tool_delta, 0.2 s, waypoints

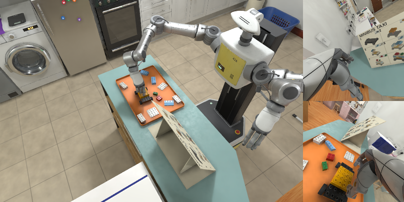R -116 1000 855, 0 100 -1, 36 -1 -93, 43, tips 12 10 129, 17 93 132, 6 47 88, -11 44 71. L 408 799 411, 0 100 0, 60 0 80, 104, tips 9 10 133, 25 -112 135, 6 -113 135, -11 -113 131. Base. Camera 1089, -4 79 61, 100 5 0

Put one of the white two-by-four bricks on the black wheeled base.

R500500500500500500543t497483505i506515504m500551546r500500499 L500500500 B500500500
